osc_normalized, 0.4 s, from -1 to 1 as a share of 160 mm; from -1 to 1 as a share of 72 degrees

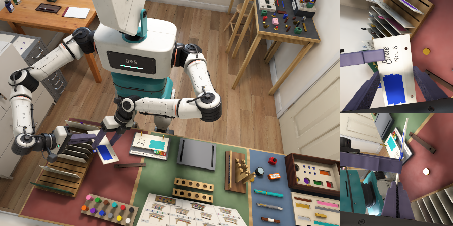R 417 -135 191, -51 57 -64, 43 -47 -77, 2. L 435 -79 177, 43 -47 -77, -53 56 -64, 79. Base. Camera 743 226 1032, -53 -4 -85, -16 99 5

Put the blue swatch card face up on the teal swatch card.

[0.006, -0.004, 0.004, -0.001, -0.003, 0.000, 0.62, 0.000, 0.000, 0.000, 0.000, 0.000, 0.000, -0.08, 0.000, 0.000, 0.000]
